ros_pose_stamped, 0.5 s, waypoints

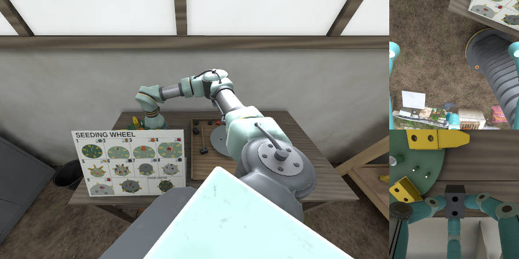R 525 -295 909, -1 0 -100, -98 -19 1, 27, tips 0 -20 147, 20 12 147, -18 11 146. L 497 189 1209, 0 0 -100, 0 -100 0, 142, tips 0 82 147, 71 -41 147, -71 -41 147. Base. Head -50 46. Camera 79 -63 1442, 44 -53 -72, -77 -64 0
right_pose: {position: {x: 0.5253, y: -0.2950, z: 0.9094}, orientation: {x: 0.771, y: -0.637, z: -0.004, w: 0.001}}
right_gripper: {position: 0.0271}
right_thumb: {thumb_x: 0.0000, thumb_y: -0.0204, thumb_z: 0.1465}
right_index: {index_x: 0.0197, index_y: 0.0119, index_z: 0.1465}
right_middle: {middle_x: -0.0184, middle_y: 0.0105, middle_z: 0.1459}
left_pose: {position: {x: 0.4967, y: 0.1894, z: 1.2087}, orientation: {x: -1.000, y: 0.000, z: 0.000, w: 0.001}}
left_gripper: {position: 0.1421}
left_thumb: {thumb_x: 0.0000, thumb_y: 0.0820, thumb_z: 0.1466}
left_index: {index_x: 0.0711, index_y: -0.0411, index_z: 0.1465}
left_middle: {middle_x: -0.0711, middle_y: -0.0410, middle_z: 0.1465}
base: {forward: 0.0000, left: 0.0000, turn_left: 0.000}
head: {pan: -0.873, tilt: 0.802}

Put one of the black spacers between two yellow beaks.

right_pose: {position: {x: 0.6158, y: -0.1898, z: 0.8986}, orientation: {x: 0.771, y: -0.637, z: -0.002, w: -0.001}}
right_gripper: {position: 0.0125}
right_thumb: {thumb_x: 0.0000, thumb_y: -0.0150, thumb_z: 0.1445}
right_index: {index_x: 0.0129, index_y: 0.0071, index_z: 0.1440}
right_middle: {middle_x: -0.0131, middle_y: 0.0077, middle_z: 0.1439}
left_pose: {position: {x: 0.4968, y: 0.1906, z: 1.2084}, orientation: {x: -1.000, y: 0.000, z: 0.001, w: 0.000}}
base: {forward: -0.0002, left: -0.0001, turn_left: 0.000}
